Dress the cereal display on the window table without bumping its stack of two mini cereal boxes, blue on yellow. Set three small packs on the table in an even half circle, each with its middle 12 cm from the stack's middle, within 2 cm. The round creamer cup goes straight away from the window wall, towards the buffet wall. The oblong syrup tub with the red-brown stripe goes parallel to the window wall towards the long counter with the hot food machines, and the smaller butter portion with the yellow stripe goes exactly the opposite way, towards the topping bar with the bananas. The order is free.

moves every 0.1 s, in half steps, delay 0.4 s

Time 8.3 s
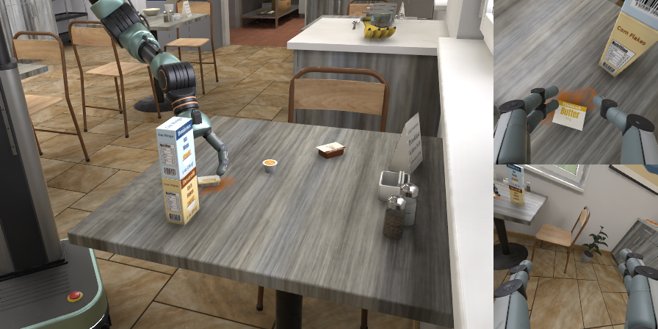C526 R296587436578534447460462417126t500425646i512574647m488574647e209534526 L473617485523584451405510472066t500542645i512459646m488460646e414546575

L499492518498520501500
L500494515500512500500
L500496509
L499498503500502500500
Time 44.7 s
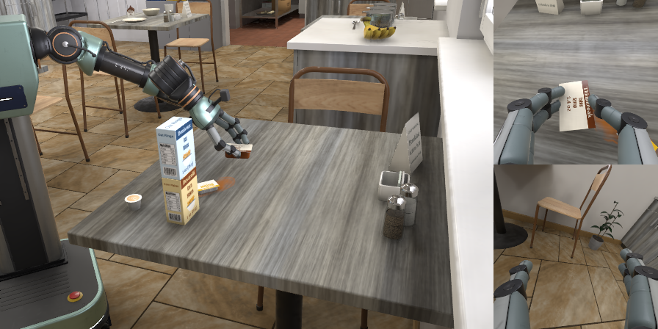C526 R296667436578534447460462417126t500425646i512574647m488574647e209614526 L483610498565575488466514407034t500526645i512476647m488474647e443595579

L409498446498534501500
L410498443498534501500
L411496441500532500500
L417498436500530500500
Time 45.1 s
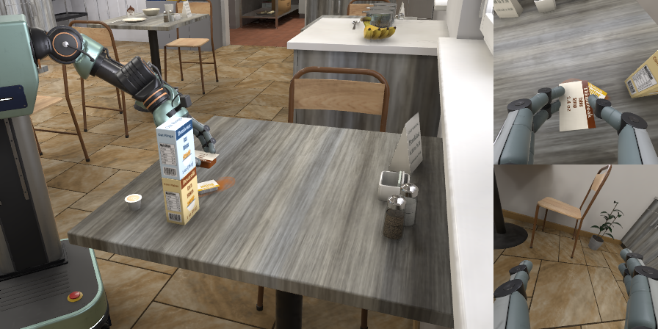C526 R296667436578534447460462417126t500425646i512574647m488574647e209614526 L465610488560575473444514418034t500526645i512476647m488474647e434610570

L424498431500528500500
L434500428500524500500
L446500425500520500500
L463500425499518498500
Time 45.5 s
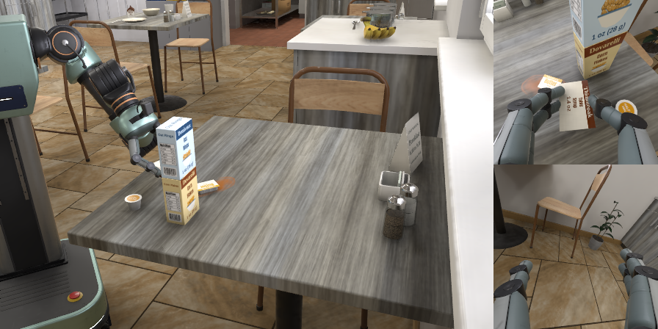C526 R296667436578534447460462417126t500425646i512574647m488574647e209614526 L446610474551575459426513434034t500526645i512476647m488474647e412627549

L477500423499516498500
L494500426500510500500
L505500430498506501500
L513502435498492501500
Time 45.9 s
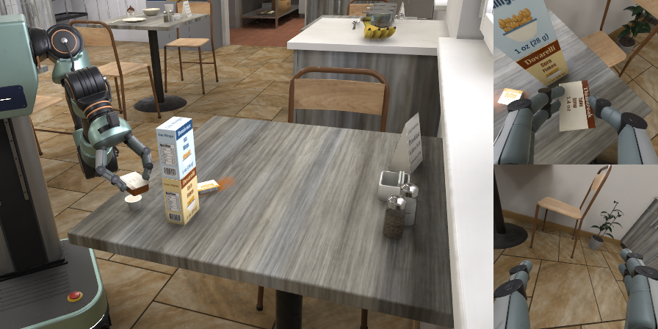C526 R296667436578534447460462417126t500425646i512574647m488574647e209614526 L434611455543575451416514448034t500526645i512476647m488474647e389629530

L520502441498478501500
L527500451499470498500
L533500460499464498500
L537502469498462501500
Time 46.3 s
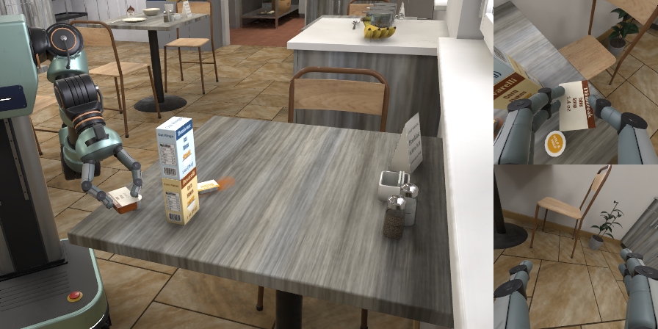C526 R296667436578534447460462417126t500425646i512574647m488574647e209614526 L436611440544576451417514447034t500526645i512476647m488474647e385624519

L542504475498464501500
L544506481499468498500
L545508483499472498500
L536516487500482500500
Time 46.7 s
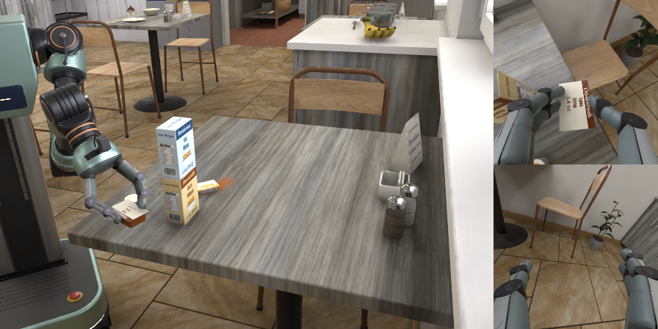C526 R296667436578534447460462417126t500425646i512574647m488574647e209614526 L443612431555576464433514427034t500526645i512476647m488474647e384617510

L525526491498490501500
L514528496
L506528499
L501520502
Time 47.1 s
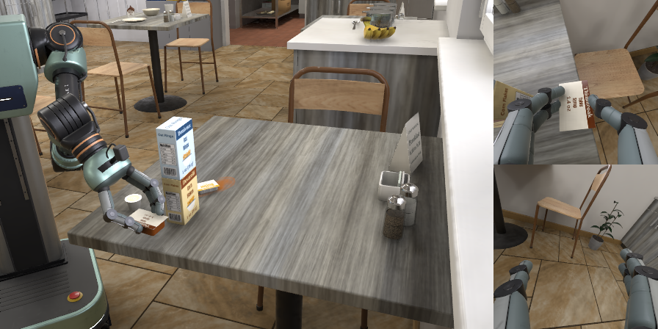C526 R296667436578534447460462417126t500425646i512574647m488574647e209614526 L451615428560576474447514417034t500526645i512476647m488474647e389612506

L499514503
L501506502
hold
hold
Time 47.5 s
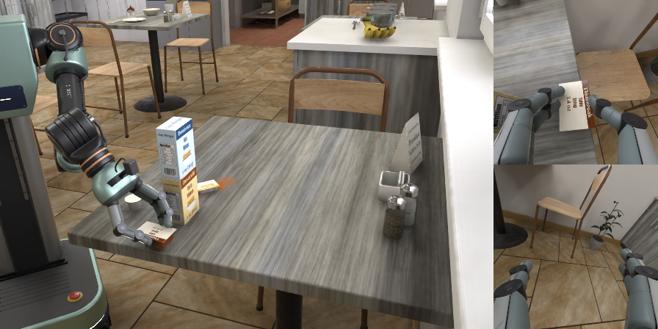C526 R296667436578534447460462417126t500425646i512574647m488574647e209614526 L453621427561575475448513416034t500526645i512476647m488474647e390613507

hold
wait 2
L502498504
hold
hold
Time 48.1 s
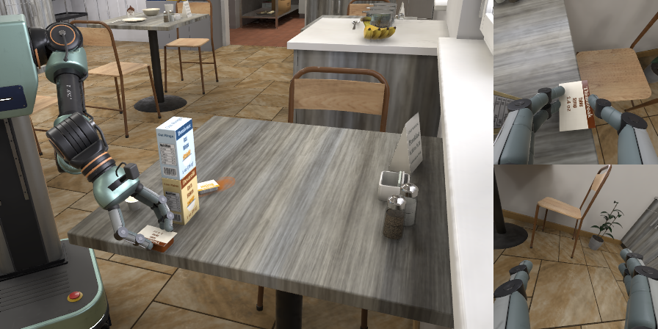C526 R296667436578534447460462417126t500425646i512574647m488574647e209614526 L453622427561575475448513416034t500526645i512476647m488474647e390613507

hold
Lt500495499i500504499m500505499
L501500502t500499500i500501500m500501500
Lt500501500i500499500m500499500
Lt500503500i500497500m500497500
Lt500504500i500495500m500496500
Lt500507500i500491500m500493500
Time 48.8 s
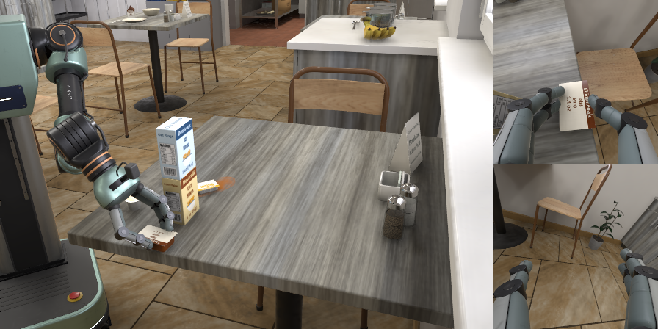C526 R296667436578534447460462417126t500425646i512574647m488574647e209614526 L453622427561575475448513416034t500526645i512476647m488474647e390613508

Lt500507500i500492500
Lt500505500
hold
hold
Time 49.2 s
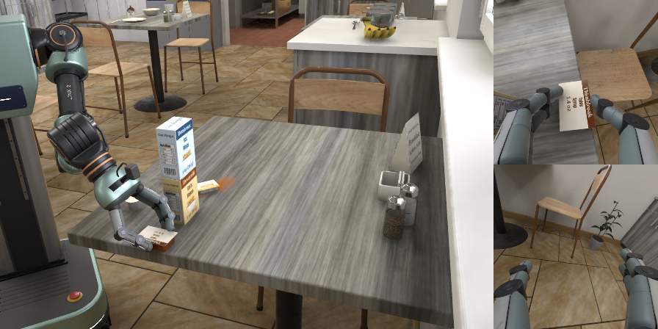C526 R296667436578534447460462417126t500425646i512574647m488574647e209614526 L453622427561575475448513416043t500530645i512471647m488470647e390613508

hold
L499486503t500508500i500492500m500492500
L498470501t500510500i500490500m500490500
L493452499500504500500
L486440497500508500500
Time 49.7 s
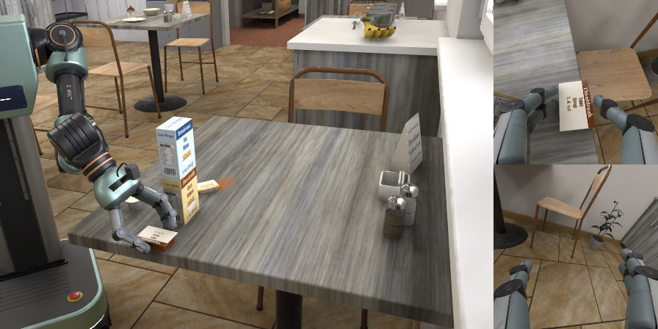C526 R296667436578534447460462417126t500425646i512574647m488574647e209614526 L453622427561575475448513416052t500535645i512466647m488466647e390613508

L476438495500520500500
L468444492500530500500
L466454491500534500500
L467460488500534500500
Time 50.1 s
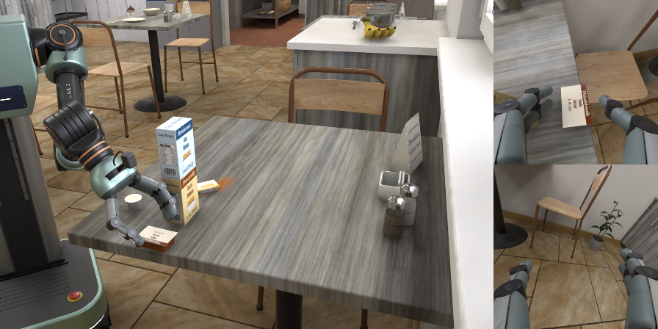C526 R296667436578534447460462417126t500425646i512574647m488574647e209614526 L451611427559575472444513418071t500545645i512457647m488457647e390611505

L468464488500532500500
L468466488500534500500
L466466487500534500500
L466466487500532500500
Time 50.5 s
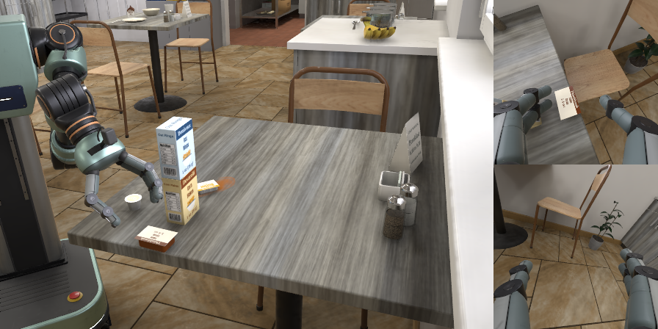C526 R296667436578534447460462417126t500425646i512574647m488574647e209614526 L444603424552575460427514433072t500545645i512456647m488456647e389609504

L466468487500528500500
L468470488500524500500
L476476491500518500500
L485484496499512503500
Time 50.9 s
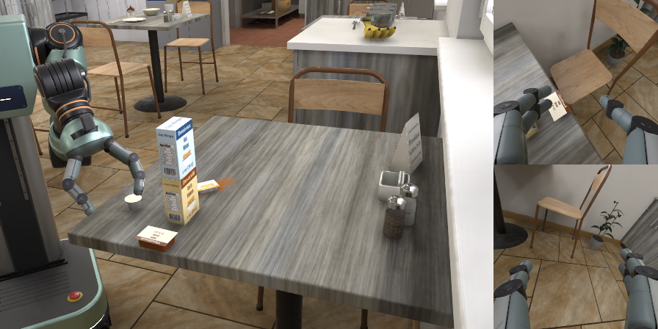C526 R296667436578534447460462417126t500425646i512574647m488574647e209614526 L437596420541575448413514452072t500545645i512456647m488456647e389607502

L491490500
hold
hold
hold
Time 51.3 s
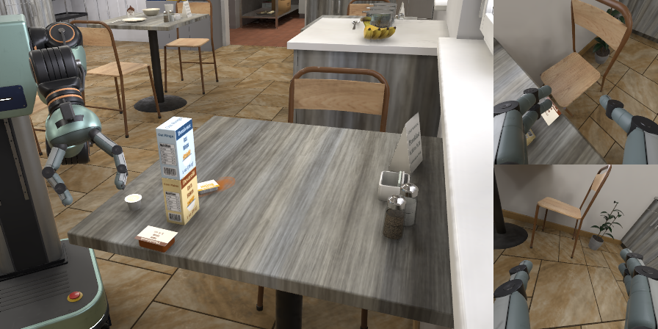C526 R296667436578534447460462417126t500425646i512574647m488574647e209614526 L431591418532575443407514466072t500545645i512456647m488456647e390605500

hold
hold
hold
L501498502
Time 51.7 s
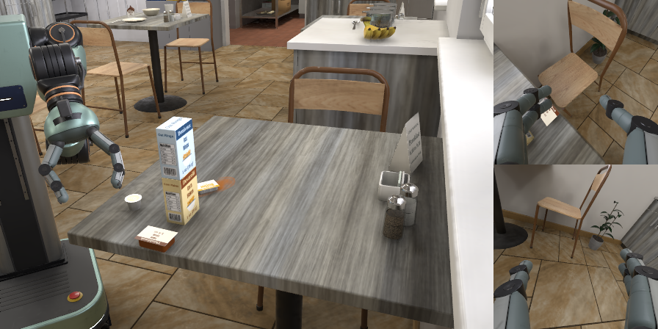C526 R296667436578534447460462417126t500425646i512574647m488574647e209614526 L431591418532575443407513466072t500545645i512456647m488456647e389605500

hold
hold
hold
hold
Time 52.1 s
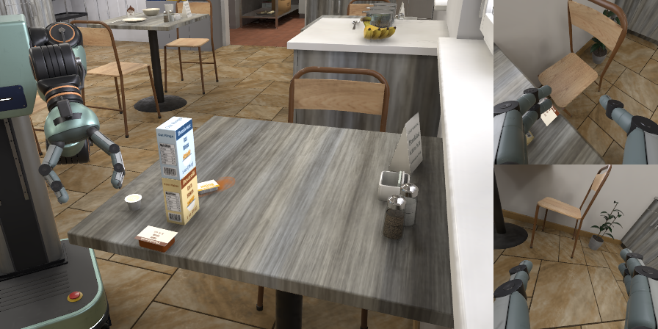C526 R296667436578534447460462417126t500425646i512574647m488574647e209614526 L431591418532576443407513466072t500545645i512456647m488456647e390605500

hold
hold
hold
hold
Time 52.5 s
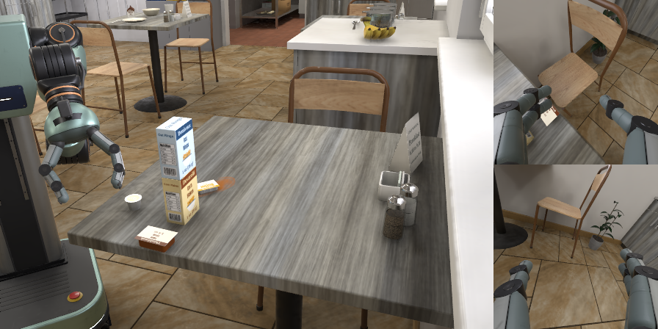C526 R296667436578534447460462417126t500425646i512574647m488574647e209614526 L431591417532575443407513466072t500545645i512456647m488456647e390605500

done
